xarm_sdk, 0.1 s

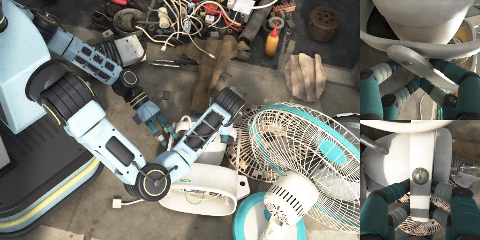R 460 -374 170, 13 20 -97, 73 64 23, 0, tips 18 -7 127, 19 6 128, -19 6 127, -19 -7 128. L 371 -265 91, -1 -91 -42, -29 -40 87, 32, tips 20 20 129, 19 -29 130, -19 -5 130, -19 5 130. Camera -311 -932 1629, 41 38 -83, 72 -70 4
right.set_servo_cartesian([460.2, -374.3, 169.9, 166.5, -3.8, 132.0])
right.set_gripper_position(0)
right.move_thumb(18.4, -6.9, 127.5)
right.move_index(18.6, 6.3, 127.7)
right.move_middle(-18.6, 6.3, 127.4)
right.move_ring(-18.6, -7.2, 128.1)
left.set_servo_cartesian([370.5, -265.5, 91.3, 115.5, -15.1, -7.5])
left.set_gripper_position(246)
left.move_thumb(19.7, 19.7, 129.1)
left.move_index(18.6, -28.7, 130.5)
left.move_middle(-18.6, -4.7, 129.9)
left.move_ring(-18.6, 4.6, 129.8)

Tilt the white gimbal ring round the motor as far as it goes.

right.set_servo_cartesian([462.5, -373.6, 173.9, 166.6, -3.3, 132.7])
right.set_gripper_position(3)
right.move_thumb(18.4, 0.9, 123.7)
right.move_index(17.6, -12.2, 117.6)
right.move_middle(-19.6, -5.2, 121.8)
right.move_ring(-19.6, 13.8, 115.1)
left.set_servo_cartesian([375.0, -261.0, 95.3, 115.2, -16.3, -7.6])
left.set_gripper_position(131)
left.move_thumb(19.0, -0.5, 120.9)
left.move_index(19.6, 14.1, 109.5)
left.move_middle(-18.6, 31.2, 101.8)
left.move_ring(-18.6, -31.2, 101.7)
